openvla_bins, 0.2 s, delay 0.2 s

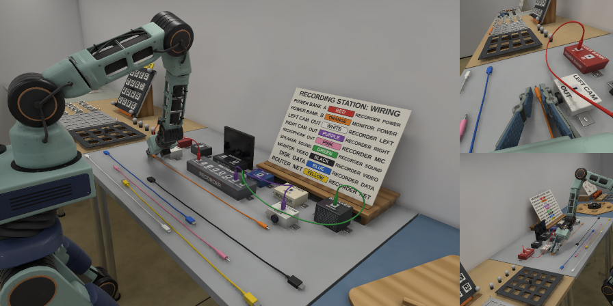R -318 -3 1345, -42 24 87, 83 -28 48, 20. Base. Camera 533, 3 -93 -37

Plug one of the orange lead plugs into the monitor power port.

128 128 128 128 128 128 38 128 128 128
